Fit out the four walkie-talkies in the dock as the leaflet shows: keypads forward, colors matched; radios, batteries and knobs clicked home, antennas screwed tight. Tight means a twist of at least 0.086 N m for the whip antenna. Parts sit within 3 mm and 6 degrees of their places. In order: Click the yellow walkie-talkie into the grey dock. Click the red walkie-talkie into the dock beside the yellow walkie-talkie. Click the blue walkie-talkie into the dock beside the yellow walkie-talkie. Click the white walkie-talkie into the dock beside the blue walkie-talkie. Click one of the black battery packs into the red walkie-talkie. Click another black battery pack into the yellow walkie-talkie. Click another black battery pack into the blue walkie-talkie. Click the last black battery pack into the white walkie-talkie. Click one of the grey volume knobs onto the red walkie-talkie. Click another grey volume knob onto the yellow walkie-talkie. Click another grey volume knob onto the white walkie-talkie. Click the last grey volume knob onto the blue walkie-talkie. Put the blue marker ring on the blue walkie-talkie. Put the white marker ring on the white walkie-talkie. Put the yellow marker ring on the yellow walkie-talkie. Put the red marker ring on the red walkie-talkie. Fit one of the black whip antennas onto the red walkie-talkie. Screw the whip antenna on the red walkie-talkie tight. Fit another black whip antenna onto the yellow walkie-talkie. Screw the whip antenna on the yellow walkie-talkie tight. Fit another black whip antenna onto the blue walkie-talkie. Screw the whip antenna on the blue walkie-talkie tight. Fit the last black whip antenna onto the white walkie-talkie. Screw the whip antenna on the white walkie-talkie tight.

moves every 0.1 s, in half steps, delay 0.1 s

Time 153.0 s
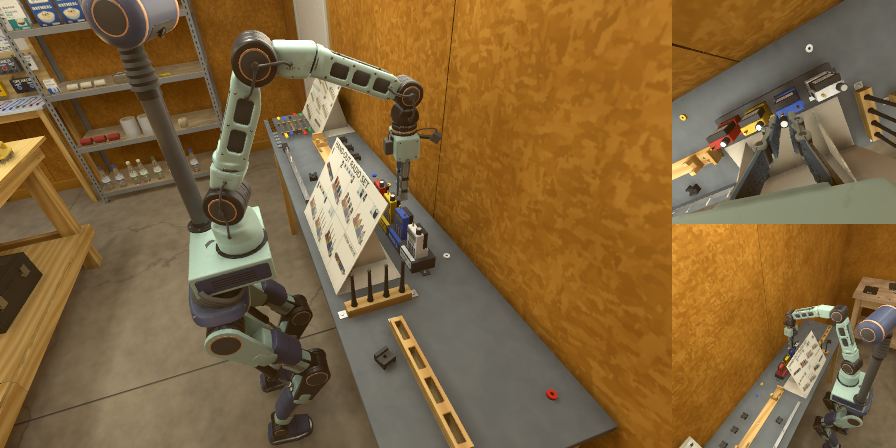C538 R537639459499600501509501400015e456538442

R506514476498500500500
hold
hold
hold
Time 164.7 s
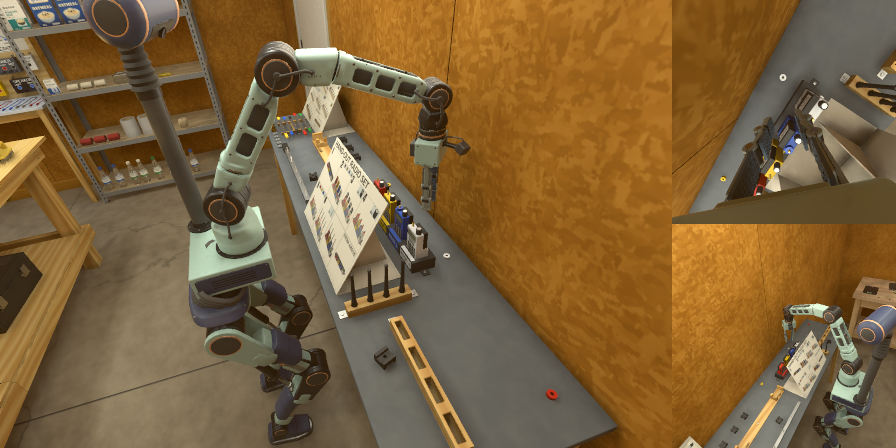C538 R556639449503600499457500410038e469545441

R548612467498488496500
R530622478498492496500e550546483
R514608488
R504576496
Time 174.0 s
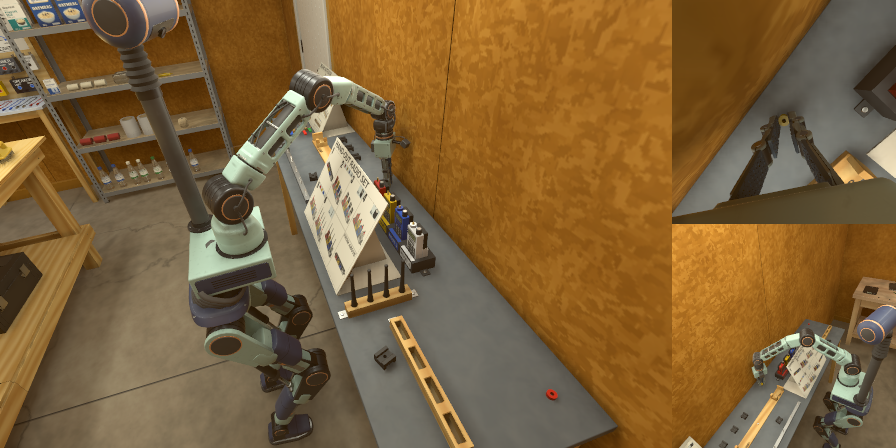C538 R535678544506600499467501406017e478570486

R500476500
R500450494
R500422486500502500500
R498406470500506502500e482456464
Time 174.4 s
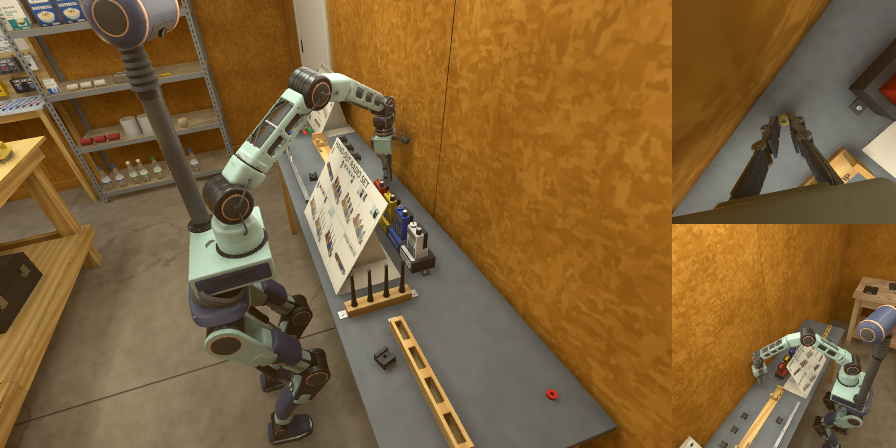C538 R535673544506600499467501406017e477567484

R493402450498508502500e477448452
R493408430498510502500
R491416418500514502500
R489430406500518502500
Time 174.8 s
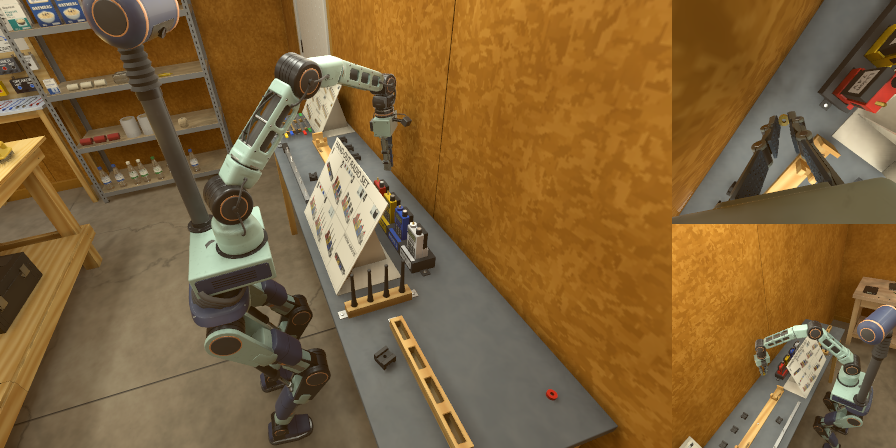C538 R534652534506600498462501408017e471555475

R489444396498518502500
R489456388498518502500
R489470386500520502500
R489488386498520502500
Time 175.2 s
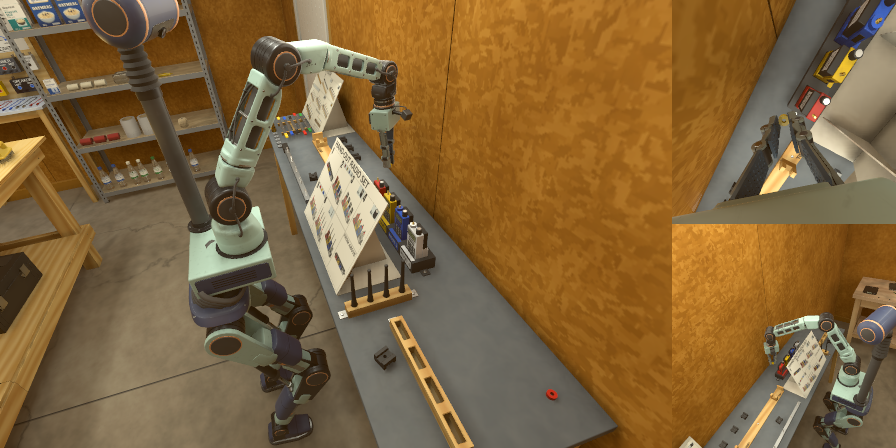C538 R532639512505600498450501413017e461543462

R489504388498518502500
R489514404498516502500
R493516436500512502500
R496514466
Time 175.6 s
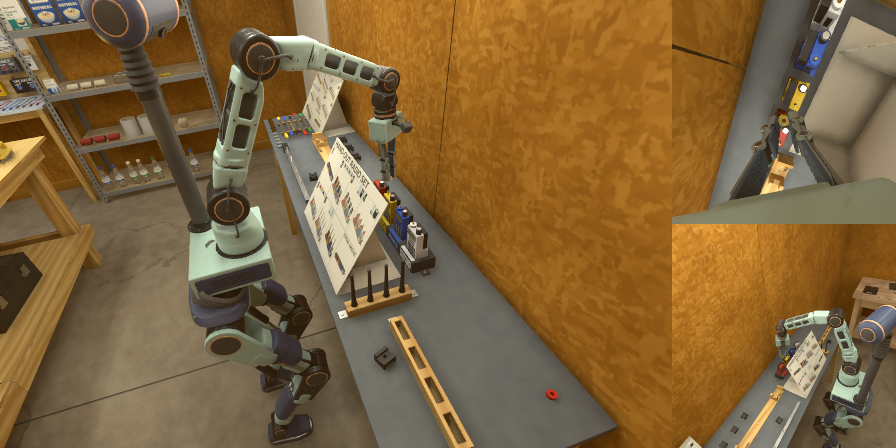C538 R530639489504600498439501421017e453538452

R500506488498502500500
R500500498
hold
hold
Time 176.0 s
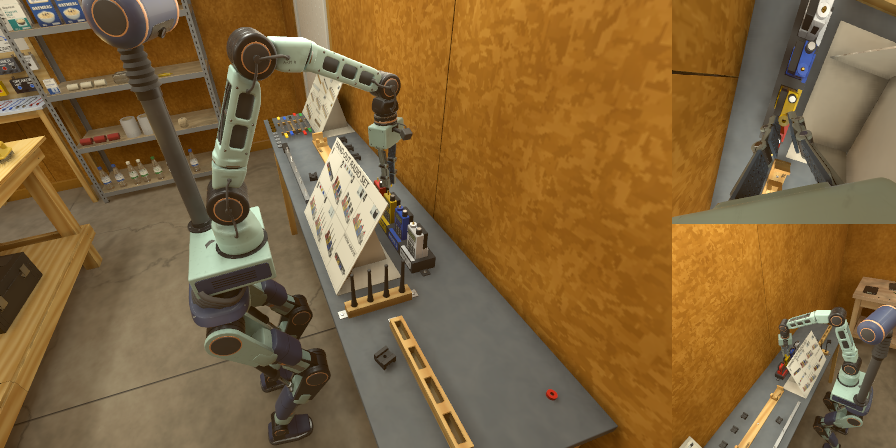C538 R529640485504600497436500423017e452537451

R498508498
R494514496
R496516498
R500516500500500498500
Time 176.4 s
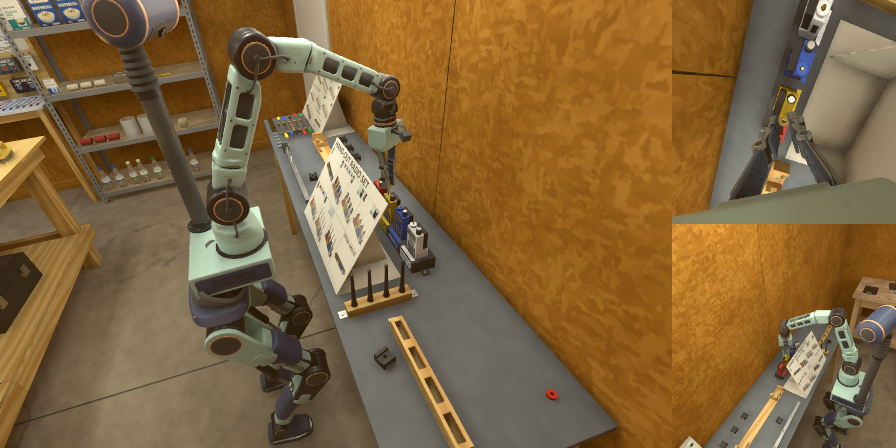C538 R529642484504600497436500423017e453537451

R500518500
R500518500
R500520500
R500520500
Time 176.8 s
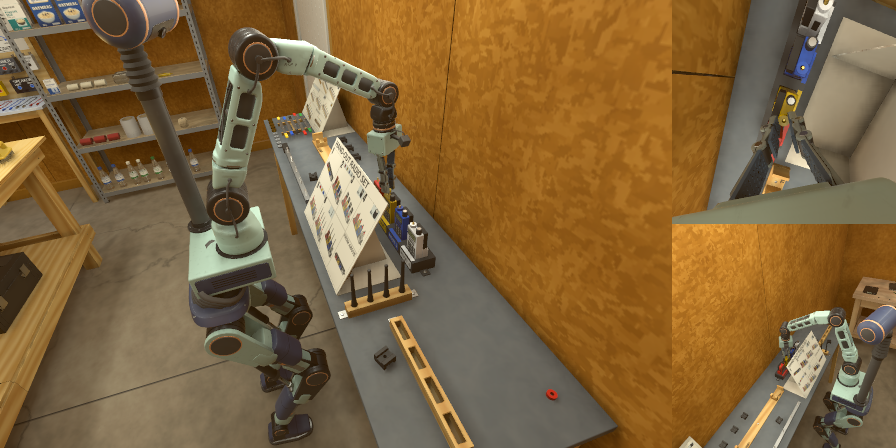C538 R529646484505600497436500423017e453538452

R500512500
R500504500
hold
hold
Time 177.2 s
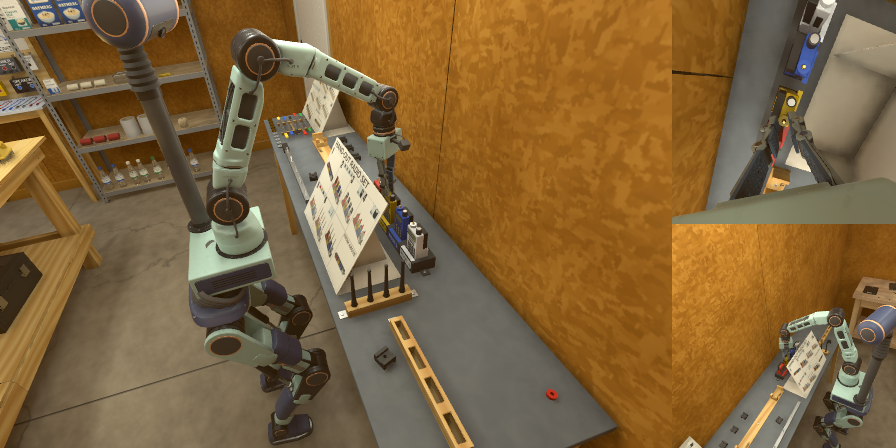C538 R529648484505600497436501423017e454538452

R500502500500500502510
hold
R500502500500500500500
hold
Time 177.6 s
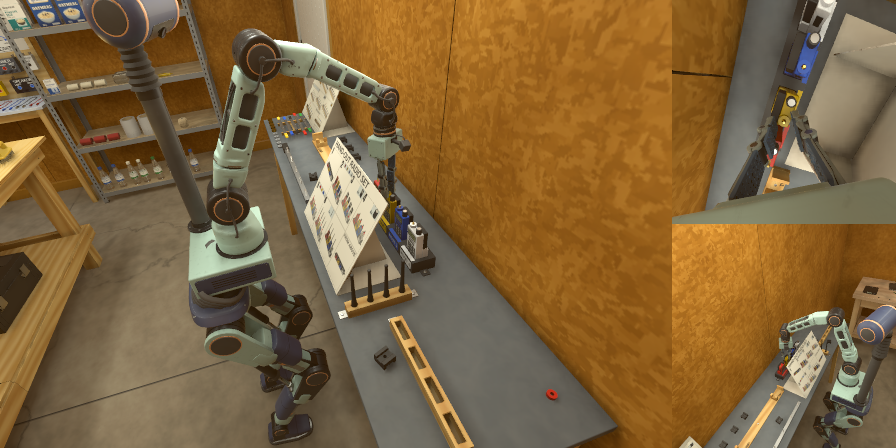C538 R529649484504600497436500423027e455538452

R500490500
R500472500
R506450490
R512432474
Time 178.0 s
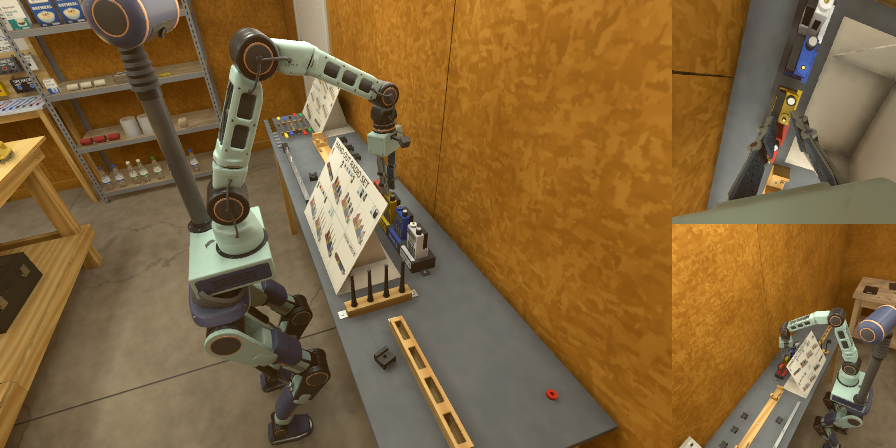C538 R529645484504600497437500423027e453538452

R525432450
R539454426500502502500
R551480403502502504504
R555500391
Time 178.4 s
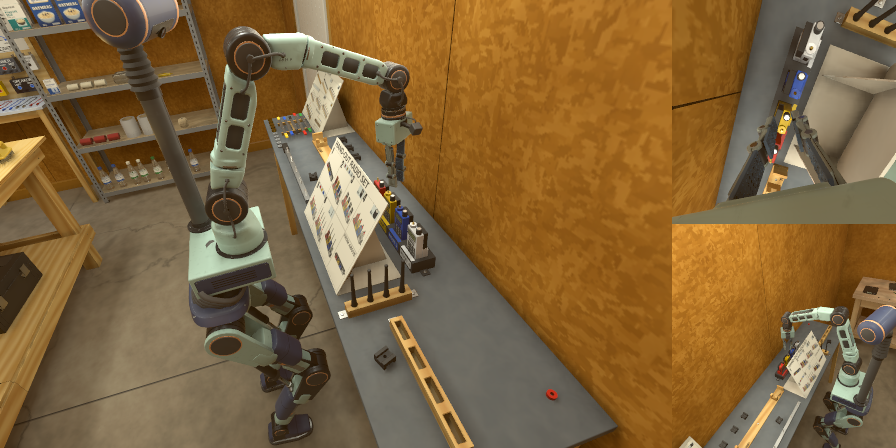C538 R535632472504600497436500423027e451536448

R555512389500502502507
R555518391500502502500
R557524389e554526463
R557528391500500502500
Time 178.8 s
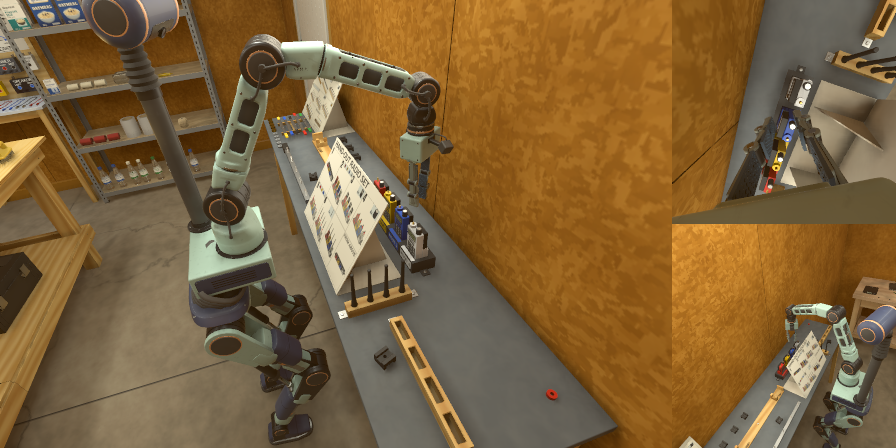C538 R547635448501600499435500424034e460540443

R553534395500502502504
R553542399
R549552403500502500500
R543568414
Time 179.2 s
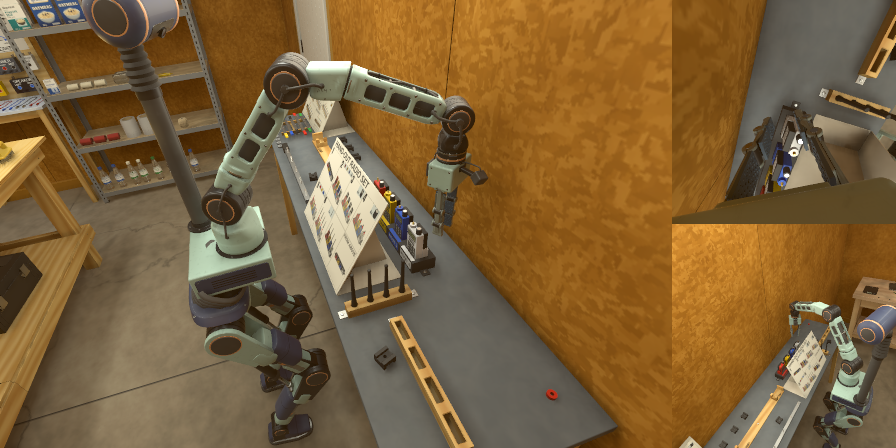C538 R559643425500600499435499424038e473548434

R533568436
R522554460500500498500
R512530480
R504512494
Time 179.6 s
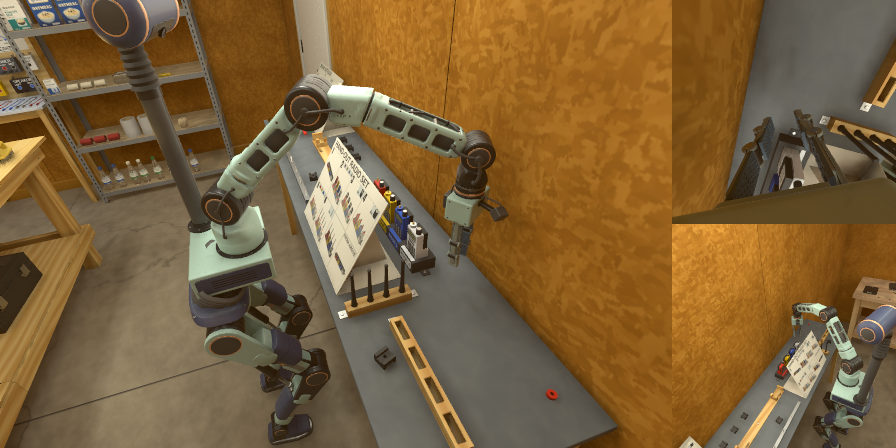C538 R565656412499600500434500425038e483558427

R500502500
hold
hold
B500498500
